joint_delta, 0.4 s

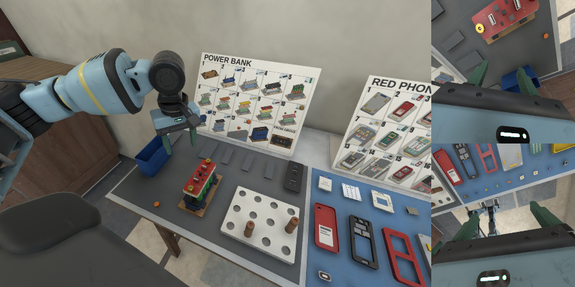R joints 137 70 -79 127 -69 107 -119, 371 -313 228, 0 0 -100, 0 -100 0, 110. L joints 115 58 -76 112 91 -100 -73, 475 295 119, 0 1 -100, -80 60 1, 62. Torso joints 361. Base. Head 28 43. Camera 203 39 465, 64 34 -68, 47 -88 0

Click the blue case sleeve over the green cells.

R499500499501499499500500 L492554499498497507879500 T501 B500500500
